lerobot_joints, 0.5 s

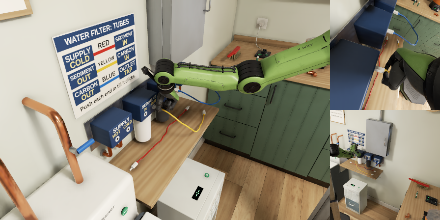R joints 45 31 50 -102 130, 554 -515 172, 37 -1 -93, -80 -51 -31, 0, tips 15 37 106, 19 54 107, 7 45 63, -10 43 56. Torso joints 851. Base. Camera 773 204 701, -26 -78 -57, -95 32 -1
{"j1.pos": 44.6, "j2.pos": 30.8, "j3.pos": 49.9, "j4.pos": -101.7, "j5.pos": 130.0, "grip.pos": 0, "thumb_x.pos": 15.2, "thumb_y.pos": 36.9, "thumb_z.pos": 105.7, "index_x.pos": 18.8, "index_y.pos": 54.3, "index_z.pos": 107.5, "middle_x.pos": 6.7, "middle_y.pos": 45.4, "middle_z.pos": 62.7, "ring_x.pos": -10.1, "ring_y.pos": 43.4, "ring_z.pos": 56.0, "t1.pos": 851.3, "forward.pos": 0.0, "left.pos": 0.0, "turn_left.pos": 0.0}

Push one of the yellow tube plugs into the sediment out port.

{"j1.pos": 43.3, "j2.pos": 30.9, "j3.pos": 52.7, "j4.pos": -102.9, "j5.pos": 130.3, "grip.pos": 0, "thumb_x.pos": 20.5, "thumb_y.pos": 57.5, "thumb_z.pos": 91.8, "index_x.pos": 23.8, "index_y.pos": 34.4, "index_z.pos": 93.5, "middle_x.pos": 6.7, "middle_y.pos": 45.4, "middle_z.pos": 62.8, "ring_x.pos": -10.1, "ring_y.pos": 43.0, "ring_z.pos": 55.3, "t1.pos": 851.3, "forward.pos": 0.1, "left.pos": 0.0, "turn_left.pos": 0.0}
